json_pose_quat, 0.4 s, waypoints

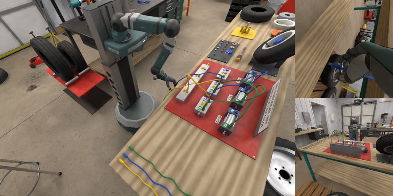R 434 118 702, 63 -34 -70, 39 92 -10, 27, tips 15 26 125, 24 68 126, 7 68 125. Base. Camera 806 -578 1570, -45 44 -78, 77 63 -8
{"arm": {"position": [0.434, 0.118, 0.702], "rotation": [0.369, 0.165, 0.907, -0.120], "gripper": 0.027, "thumb": [0.015, 0.026, 0.125], "index": [0.024, 0.068, 0.126], "middle": [0.007, 0.068, 0.125]}, "base": [0.000, 0.000, 0.000]}

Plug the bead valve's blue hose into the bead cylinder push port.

{"arm": {"rotation": [0.369, 0.166, 0.907, -0.120], "gripper": 0.012, "thumb": [0.015, 0.034, 0.125], "index": [0.024, 0.058, 0.126], "middle": [0.007, 0.061, 0.125]}}
